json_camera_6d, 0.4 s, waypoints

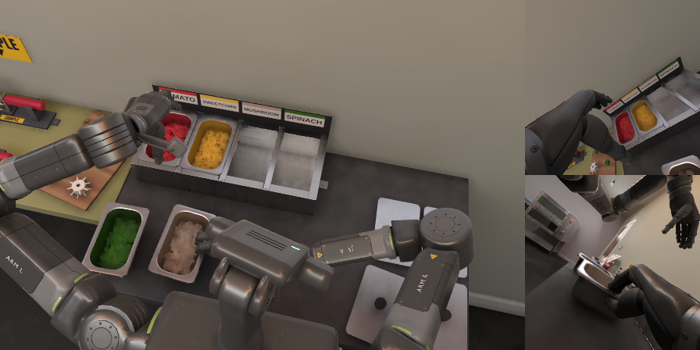R -134 170 1113, -67 20 71, -67 -57 -47, 0, tips 15 41 123, 23 55 125, 7 56 125, -10 41 63, -21 39 58. L -190 -85 968, 6 32 95, -22 93 -30, 96, tips 15 12 123, 21 -106 124, 4 -106 125, -13 -107 122, -28 -104 102. Base. Camera 1077, 1 -55 -84
{"right": {"position": [-0.134, 0.170, 1.113], "rotation": [-0.311, 0.794, -0.521, -0.672, -0.572, -0.471], "gripper": 0.000, "thumb": [0.015, 0.041, 0.123], "index": [0.023, 0.055, 0.125], "middle": [0.007, 0.056, 0.125], "ring": [-0.010, 0.041, 0.063], "little": [-0.021, 0.039, 0.058]}, "left": {"position": [-0.190, -0.085, 0.968], "rotation": [0.974, 0.191, -0.122, -0.219, 0.928, -0.301], "gripper": 0.096, "thumb": [0.015, 0.012, 0.123], "index": [0.021, -0.106, 0.124], "middle": [0.004, -0.106, 0.125], "ring": [-0.013, -0.107, 0.122], "little": [-0.028, -0.104, 0.102]}, "base": [0.000, 0.000, 0.000]}

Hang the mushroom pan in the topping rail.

{"right": {"position": [-0.134, 0.164, 1.103], "rotation": [-0.312, 0.795, -0.520, -0.670, -0.572, -0.473], "gripper": 0.000, "thumb": [0.017, 0.058, 0.116], "index": [0.021, 0.045, 0.121], "middle": [0.005, 0.046, 0.120], "ring": [-0.009, 0.040, 0.059], "little": [-0.020, 0.040, 0.054]}, "left": {"position": [-0.190, -0.085, 0.968], "rotation": [0.974, 0.191, -0.122, -0.219, 0.928, -0.301], "gripper": 0.096, "thumb": [0.015, 0.012, 0.123], "index": [0.021, -0.106, 0.124], "middle": [0.004, -0.106, 0.125], "ring": [-0.013, -0.107, 0.122], "little": [-0.028, -0.104, 0.102]}, "base": [0.000, 0.000, 0.000]}
